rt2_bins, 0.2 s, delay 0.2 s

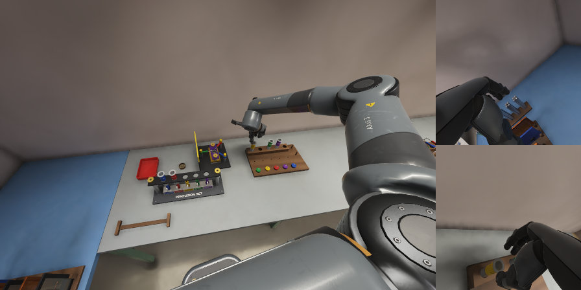R 615 -388 142, -3 -7 -100, 59 -81 4, 43, tips 17 17 123, 26 77 124, 6 76 124, -13 40 67. L 346 603 356, 0 1 -100, -23 -97 -1, 96, tips 17 13 122, 29 -106 123, 6 -107 125, -18 -107 121. Base. Head -17 48. Camera 125 -23 721, 64 -20 -74, -30 -95 0

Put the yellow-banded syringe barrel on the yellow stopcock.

0 128 130 121 128 128 130 141 128 128 128 128 128 128 128 128 128 128 128 128 128 128 128 128 128 128 0 128 128 128 128 128 128 128 128 128 128 128 128 128 128 128 128 128
